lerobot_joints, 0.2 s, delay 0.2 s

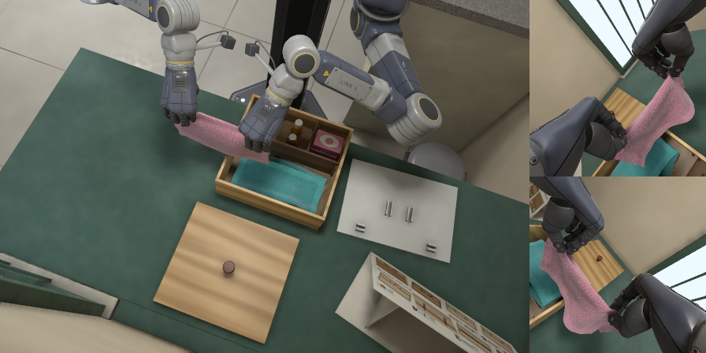R joints 48 99 -65 108 80 -83 43, 477 -127 246, 3 0 -100, 94 33 3, 1, tips 15 31 124, 20 47 124, 6 47 125, -13 47 122, -28 49 109. L joints 26 95 -63 103 68 -93 51, 479 29 248, 3 0 -100, -93 35 -3, 0, tips 15 -32 124, 20 -46 124, 4 -46 125, -13 -47 122, -28 -49 110. Torso joints 502. Base. Camera 896 139 1130, -36 -6 -93, -32 94 7
{"right_j1.pos": 48.1, "right_j2.pos": 99.3, "right_j3.pos": -64.9, "right_j4.pos": 108.4, "right_j5.pos": 80.0, "right_j6.pos": -82.5, "right_j7.pos": 43.0, "right_grip.pos": 2, "right_thumb_x.pos": 15.1, "right_thumb_y.pos": 30.6, "right_thumb_z.pos": 123.8, "right_index_x.pos": 19.8, "right_index_y.pos": 47.0, "right_index_z.pos": 124.4, "right_middle_x.pos": 5.5, "right_middle_y.pos": 47.1, "right_middle_z.pos": 125.3, "right_ring_x.pos": -12.9, "right_ring_y.pos": 47.4, "right_ring_z.pos": 122.0, "right_little_x.pos": -27.6, "right_little_y.pos": 49.1, "right_little_z.pos": 108.7, "left_j1.pos": 25.8, "left_j2.pos": 94.8, "left_j3.pos": -63.0, "left_j4.pos": 102.6, "left_j5.pos": 68.1, "left_j6.pos": -92.9, "left_j7.pos": 51.0, "left_grip.pos": 0, "left_thumb_x.pos": 15.5, "left_thumb_y.pos": -32.0, "left_thumb_z.pos": 123.6, "left_index_x.pos": 19.8, "left_index_y.pos": -46.4, "left_index_z.pos": 124.2, "left_middle_x.pos": 3.8, "left_middle_y.pos": -45.7, "left_middle_z.pos": 124.9, "left_ring_x.pos": -12.7, "left_ring_y.pos": -47.0, "left_ring_z.pos": 121.8, "left_little_x.pos": -27.8, "left_little_y.pos": -49.1, "left_little_z.pos": 109.6, "t1.pos": 502.3, "forward.pos": 0.0, "left.pos": 0.0, "turn_left.pos": 0.0}

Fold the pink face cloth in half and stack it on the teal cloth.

{"right_j1.pos": 34.3, "right_j2.pos": 103.2, "right_j3.pos": -68.8, "right_j4.pos": 105.5, "right_j5.pos": 77.2, "right_j6.pos": -84.5, "right_j7.pos": 53.8, "right_grip.pos": 0, "right_thumb_x.pos": 18.0, "right_thumb_y.pos": 54.6, "right_thumb_z.pos": 115.4, "right_index_x.pos": 19.4, "right_index_y.pos": 33.3, "right_index_z.pos": 118.4, "right_middle_x.pos": 5.1, "right_middle_y.pos": 40.1, "right_middle_z.pos": 121.4, "right_ring_x.pos": -12.9, "right_ring_y.pos": 48.1, "right_ring_z.pos": 122.0, "right_little_x.pos": -27.5, "right_little_y.pos": 49.2, "right_little_z.pos": 108.7, "left_j1.pos": 38.3, "left_j2.pos": 90.9, "left_j3.pos": -58.1, "left_j4.pos": 107.4, "left_j5.pos": 71.9, "left_j6.pos": -93.9, "left_j7.pos": 42.5, "left_grip.pos": 0, "left_thumb_x.pos": 17.5, "left_thumb_y.pos": -55.9, "left_thumb_z.pos": 114.6, "left_index_x.pos": 19.4, "left_index_y.pos": -33.0, "left_index_z.pos": 118.3, "left_middle_x.pos": 4.7, "left_middle_y.pos": -39.5, "left_middle_z.pos": 121.3, "left_ring_x.pos": -12.6, "left_ring_y.pos": -46.5, "left_ring_z.pos": 121.8, "left_little_x.pos": -27.8, "left_little_y.pos": -49.8, "left_little_z.pos": 109.6, "t1.pos": 501.7, "forward.pos": -0.1, "left.pos": 0.0, "turn_left.pos": 0.0}
